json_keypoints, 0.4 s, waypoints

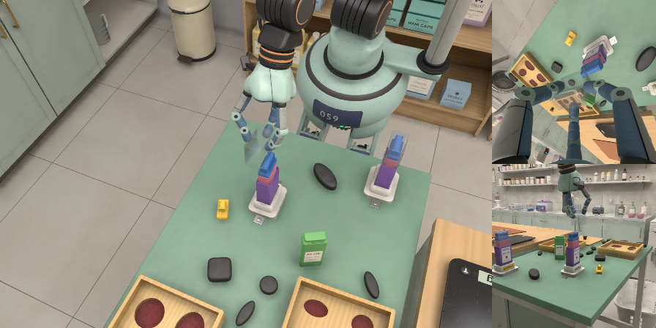R 429 -77 1067, 36 -3 -93, -38 91 -18, 36, tips 0 -25 146, 22 12 146, -24 14 146. Camera 908 127 1678, -53 -27 -80, -40 92 -4
{"arm": {"points": [385.8, -73.3, 1179.0, 439.9, -102.1, 1072.2, 419.0, -51.5, 1062.4], "thumb": [0.0, -25.2, 146.4], "index": [21.6, 12.5, 145.8], "middle": [-23.6, 13.6, 146.3]}}

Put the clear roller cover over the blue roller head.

{"arm": {"points": [365.8, -68.2, 1161.3, 418.1, -85.3, 1052.7, 399.6, -49.9, 1045.8], "thumb": [0.0, -16.3, 143.4], "index": [14.6, 8.3, 143.3], "middle": [-14.3, 4.0, 141.3]}}
